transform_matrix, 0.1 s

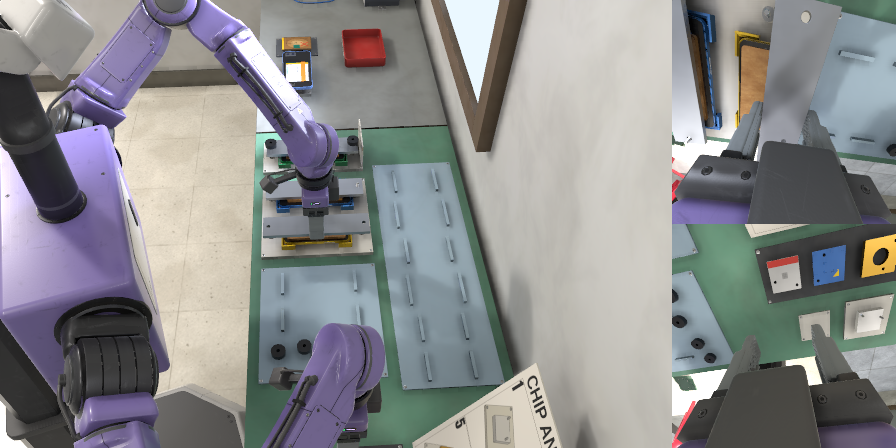R 353 -347 981, 0 0 -100, -28 -96 0, 63. L 457 106 909, 0 -1 -100, -28 -96 0, 50. Base. Camera 213 -705 1879, 22 62 -76, 94 -34 0
right matrix: 0.960 -0.279 -0.004 0.353 -0.279 -0.960 0.003 -0.347 -0.004 -0.001 -1.000 0.981; gripper: 0.063
left matrix: 0.959 -0.284 0.003 0.457 -0.284 -0.959 -0.005 0.106 0.004 0.004 -1.000 0.909; gripper: 0.050
base: 0.000 0.000 0.000

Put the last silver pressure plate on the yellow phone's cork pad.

right matrix: 0.960 -0.279 -0.004 0.353 -0.279 -0.960 0.002 -0.347 -0.005 0.000 -1.000 0.981
left matrix: 0.959 -0.282 0.003 0.466 -0.282 -0.959 0.000 0.138 0.002 -0.001 -1.000 0.896; gripper: 0.040
